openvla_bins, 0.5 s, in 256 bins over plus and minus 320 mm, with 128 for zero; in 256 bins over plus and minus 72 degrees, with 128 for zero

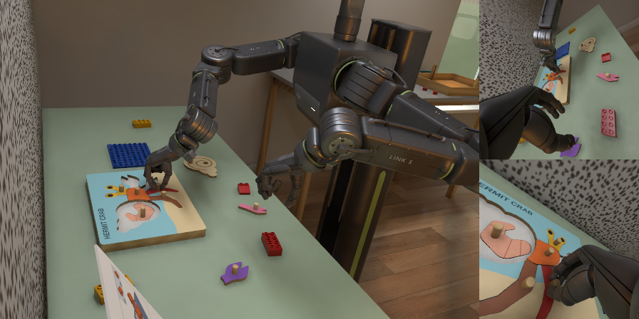R -215 66 1061, -11 88 46, -99 -13 1, 8, tips 13 27 105, 20 47 105, 6 48 106, -8 34 53, -18 34 48. L 78 77 819, -12 90 43, 83 33 -45, 35, tips 13 -16 105, 20 -63 105, 5 -63 105, -8 -34 55, -18 -33 49. Base. Camera 573, 12 -90 -42

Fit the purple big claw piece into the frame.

130 106 126 128 125 127 84 128 124 128 128 133 128 128 133 128 128 128 128 128 128 128 104 161 125 127 138 133 109 128 128 128 128 128 128 128 128 128 128 128 128 128 128 128 128 128 128
